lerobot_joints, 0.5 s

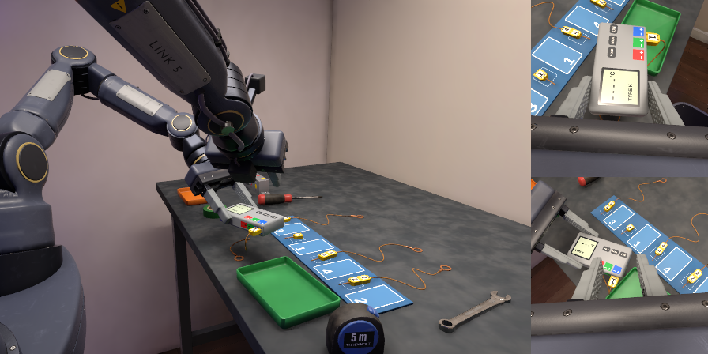R joints -17 23 9 115 32 9 115, 476 41 1013, 46 62 -64, 80 -60 0, 40. L joints 63 43 64 117 -23 24 121, 466 153 914, 36 -67 -65, -88 -47 0, 64. Torso joints 480. Camera 267 -542 1182, 33 91 -26, 94 -35 0
{"right_j1.pos": -16.5, "right_j2.pos": 22.9, "right_j3.pos": 9.3, "right_j4.pos": 114.7, "right_j5.pos": 31.7, "right_j6.pos": 9.1, "right_j7.pos": 115.2, "right_grip.pos": 36, "left_j1.pos": 62.9, "left_j2.pos": 42.8, "left_j3.pos": 64.1, "left_j4.pos": 116.9, "left_j5.pos": -22.7, "left_j6.pos": 24.4, "left_j7.pos": 120.7, "left_grip.pos": 58, "t1.pos": 479.7}

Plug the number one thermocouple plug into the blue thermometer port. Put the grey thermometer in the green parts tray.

{"right_j1.pos": 12.4, "right_j2.pos": 17.9, "right_j3.pos": 17.2, "right_j4.pos": 109.5, "right_j5.pos": 34.1, "right_j6.pos": 36.9, "right_j7.pos": 88.8, "right_grip.pos": 36, "left_j1.pos": 40.8, "left_j2.pos": 51.2, "left_j3.pos": 52.4, "left_j4.pos": 110.5, "left_j5.pos": -25.8, "left_j6.pos": 21.2, "left_j7.pos": 122.6, "left_grip.pos": 49, "t1.pos": 480.6}
